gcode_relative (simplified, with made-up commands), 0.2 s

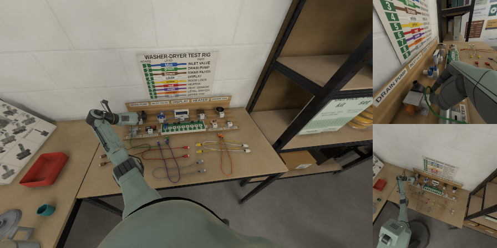R 814 126 923, 63 -13 -76, -23 -97 -2, 1, tips 17 43 147, 21 71 150, 8 54 76, -14 51 68. Base. Head -17 46. Camera 107 -24 1516, 67 -20 -72, -29 -96 0

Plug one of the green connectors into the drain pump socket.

G91 G1 X13.3 Y-2.9 Z-2.0 A0.2 B-1.2 C-3.5 S0.0
